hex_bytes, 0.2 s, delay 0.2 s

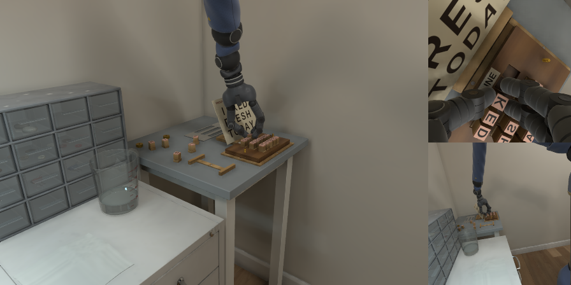R 120 357 1017, 30 95 8, 95 -29 -14, 7, tips 0 -16 177, 15 10 177, -15 16 178. Base. Camera 409, 0 36 93, 100 1 0

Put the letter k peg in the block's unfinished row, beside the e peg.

7F57F07FE7FD84E7FDFFF8008117F78007F47FE800800800800800800
